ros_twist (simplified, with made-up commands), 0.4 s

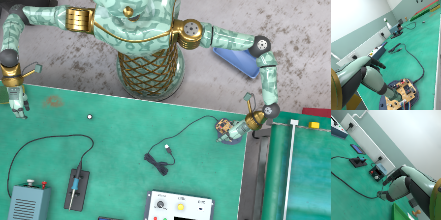R 398 -330 904, 40 5 -92, 91 11 40, 10, tips 12 23 105, 13 56 105, 5 37 62. L 363 367 803, 7 -31 -95, -80 55 -24, 53, tips 13 6 104, 13 -83 105, 5 -37 62. Camera 443 167 2066, -10 -2 -99, -14 99 -1

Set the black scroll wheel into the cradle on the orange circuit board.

right_twist: {linear: {x: 0.000, y: -0.002, z: -0.001}, angular: {x: 0.00, y: 0.00, z: 0.00}}
right_gripper: {position: 0.011}
right_thumb: {thumb_x: 0.000, thumb_y: 0.000, thumb_z: 0.000}
right_index: {index_x: 0.000, index_y: 0.000, index_z: 0.000}
right_middle: {middle_x: 0.000, middle_y: 0.000, middle_z: 0.000}
left_twist: {linear: {x: 0.015, y: -0.233, z: 0.000}, angular: {x: -0.30, y: 0.18, z: -0.02}}
left_gripper: {position: 0.024}
left_thumb: {thumb_x: 0.000, thumb_y: -0.033, thumb_z: 0.001}
left_index: {index_x: 0.000, index_y: 0.034, index_z: 0.000}
left_middle: {middle_x: 0.000, middle_y: 0.000, middle_z: 0.000}
